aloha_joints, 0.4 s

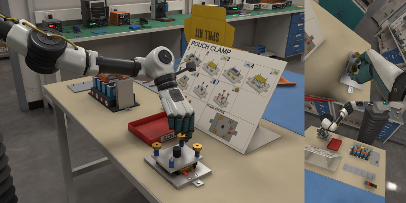R joints 10 59 45 22 -77 97, 209 -808 76, 0 0 -100, -59 -81 0, 16, tips 14 25 124, 16 68 125, 7 45 69, -10 41 63, -22 40 56. Torso joints 416. Base. Camera -525 -1067 514, 83 40 -40, 43 -90 -1
[0.173, 1.028, 0.790, 0.384, -1.350, 1.694, 0.17, 0.014, 0.025, 0.124, 0.016, 0.068, 0.125, 0.007, 0.045, 0.069, -0.010, 0.041, 0.063, -0.022, 0.040, 0.056, 0.416, 0.000, 0.000, 0.000]

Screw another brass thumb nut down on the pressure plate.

[0.174, 1.027, 0.789, 0.384, -1.351, 1.694, 0.05, -0.003, 0.034, 0.124, 0.031, 0.060, 0.125, 0.007, 0.045, 0.068, -0.010, 0.041, 0.063, -0.021, 0.040, 0.055, 0.416, 0.000, 0.000, 0.000]
